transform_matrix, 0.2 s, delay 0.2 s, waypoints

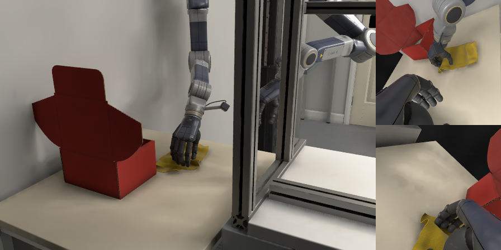R 476 -23 17, 7 1 -100, 99 12 7, 44, tips 15 20 124, 21 78 125, 4 79 125, -12 79 122, -28 81 109. L 345 173 142, 0 0 -100, -67 74 0, 39, tips 15 -20 124, 21 -74 125, 4 -74 125, -13 -75 122, -28 -76 109. Base. Camera 1452 559 549, -81 -49 -34, -51 86 -3
right matrix: -0.123 0.990 0.067 0.476 0.992 0.123 0.006 -0.023 -0.002 0.067 -0.998 0.017; gripper: 0.044; thumb: 0.015 0.020 0.124; index: 0.021 0.078 0.125; middle: 0.004 0.079 0.125; ring: -0.012 0.079 0.122; little: -0.028 0.081 0.109
left matrix: -0.742 -0.670 -0.002 0.345 -0.670 0.742 0.002 0.173 0.000 0.002 -1.000 0.142; gripper: 0.039; thumb: 0.015 -0.020 0.124; index: 0.021 -0.074 0.125; middle: 0.004 -0.074 0.125; ring: -0.013 -0.075 0.122; little: -0.028 -0.076 0.109
base: 0.000 0.000 0.000

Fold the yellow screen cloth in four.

right matrix: -0.097 0.994 0.057 0.481 0.995 0.097 0.004 -0.026 -0.002 0.057 -0.998 0.014; gripper: 0.070; thumb: 0.016 0.000 0.124; index: 0.021 0.087 0.125; middle: 0.004 0.087 0.125; ring: -0.012 0.088 0.122; little: -0.027 0.087 0.109
left matrix: -0.744 -0.668 -0.001 0.345 -0.668 0.744 0.002 0.173 -0.001 0.002 -1.000 0.142; index: 0.021 -0.073 0.125; little: -0.028 -0.077 0.109
